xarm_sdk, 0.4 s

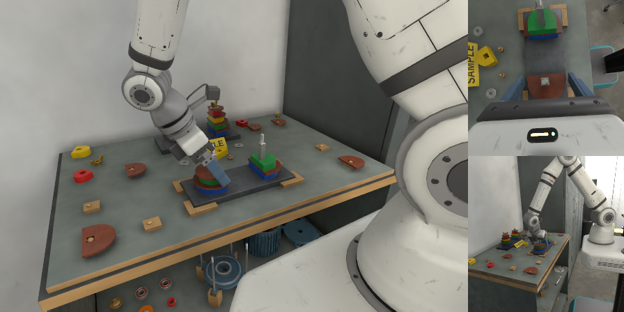R 450 85 69, -2 -50 -87, -100 4 0, 90. Base. Camera -33 296 372, 78 -42 -46, -48 -88 -1
arm.set_servo_cartesian([449.8, 84.9, 69.1, -179.9, -29.9, -92.4])
arm.set_gripper_position(698)
base.move(0.0, 0.0, 0.0)

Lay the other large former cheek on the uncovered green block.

arm.set_servo_cartesian([448.9, 96.0, 101.9, -179.9, -29.9, -99.9])
